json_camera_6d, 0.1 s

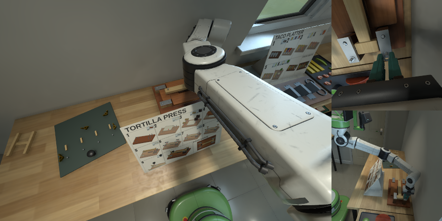R 231 -238 671, 0 45 89, -30 -85 43, 14. Base. Head -17 63. Camera 619, 0 -45 -89
{"arm": {"position": [0.231, -0.238, 0.671], "rotation": [-0.954, 0.270, -0.134, -0.301, -0.849, 0.435], "gripper": 0.014}, "base": [0.000, 0.000, 0.000], "head": [-0.299, 1.100]}

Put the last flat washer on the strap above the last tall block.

{"arm": {"position": [0.228, -0.237, 0.672], "rotation": [-0.954, 0.269, -0.135, -0.301, -0.849, 0.434], "gripper": 0.004}, "base": [0.000, 0.000, 0.000], "head": [-0.298, 1.100]}
